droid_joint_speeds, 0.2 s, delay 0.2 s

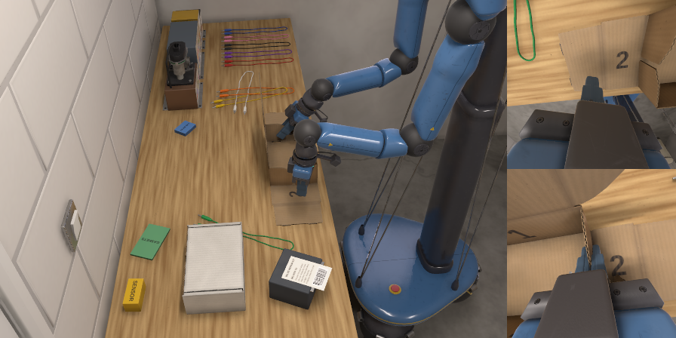R joints -19 -9 101 -15 -56 24, 504 -121 896, 63 -1 -78, -1 -100 0, 6. L joints 2 6 102 1 -105 -22, 479 227 945, 5 -1 -100, -34 -94 -1, 0. Torso joints 795. Base. Camera 650 1352 2056, -2 -75 -67, -100 7 -5

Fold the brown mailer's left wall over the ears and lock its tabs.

[0.00, 0.00, 0.00, 0.00, 0.00, 0.00, 0.95, 0.28, 0.13, -0.85, -0.02, 0.68, 0.10, 1.00, 0.000, 0.000, 0.000, 0.00]
